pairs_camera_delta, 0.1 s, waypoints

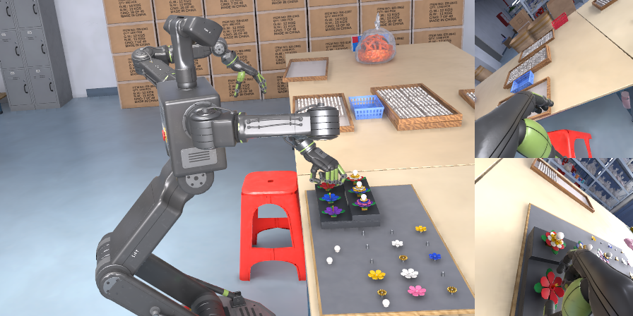R 298 92 1870, 9 93 35, 87 10 -49, 30, tips 16 16 107, 16 79 108, 6 43 74, -10 41 66, -22 39 59. L 51 -264 2284, 9 93 35, -97 16 -17, 96, tips 15 12 123, 21 -106 124, 4 -106 125, -13 -107 122, -28 -104 102. Base. Camera 815, -9 -93 -35

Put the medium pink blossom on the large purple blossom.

R: position x=-1 y=-14 z=-5 rotation rx=+0.1 ry=+0.5 rz=+0.3 grip=-1 thumb thumb_x=+1 thumb_y=+0 thumb_z=+0 index index_x=-1 index_y=-1 index_z=+0 middle middle_x=+0 middle_y=+0 middle_z=+0 ring ring_x=+0 ring_y=+0 ring_z=+0 little little_x=+0 little_y=+0 little_z=+0 | L: position x=+0 y=+0 z=+0 rotation rx=+0.1 ry=+0.0 rz=+0.0 | base forward=+0 left=+0 turn_left=+0.0
